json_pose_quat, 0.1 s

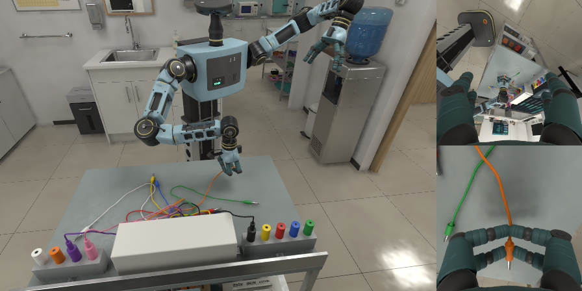R 394 -189 55, 0 1 -100, -97 23 0, 0, tips 19 -4 107, 19 5 107, -19 11 107, -19 -11 107. L 452 228 446, -1 -41 -91, 100 -3 0, 112, tips 19 66 131, 19 -66 131, -19 -66 131, -19 66 131. Base. Camera 991 -684 734, -66 49 -57, 60 80 -1
{"right": {"position": [0.394, -0.189, 0.055], "rotation": [0.005, -0.619, 0.785, 0.004], "gripper": 0.000, "thumb": [0.019, -0.004, 0.107], "index": [0.019, 0.005, 0.107], "middle": [-0.019, 0.011, 0.107], "ring": [-0.019, -0.011, 0.107]}, "left": {"position": [0.452, 0.228, 0.446], "rotation": [0.144, 0.702, 0.682, -0.149], "gripper": 0.112, "thumb": [0.019, 0.066, 0.131], "index": [0.019, -0.066, 0.131], "middle": [-0.019, -0.066, 0.131], "ring": [-0.019, 0.066, 0.131]}, "base": [0.000, 0.000, 0.000]}

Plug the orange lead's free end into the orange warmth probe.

{"right": {"position": [0.398, -0.204, 0.068], "rotation": [0.012, -0.477, 0.879, 0.017], "thumb": [0.019, 0.010, 0.093], "index": [0.019, -0.016, 0.083], "middle": [-0.019, -0.011, 0.084], "ring": [-0.019, 0.011, 0.084]}, "left": {"position": [0.452, 0.227, 0.446]}}
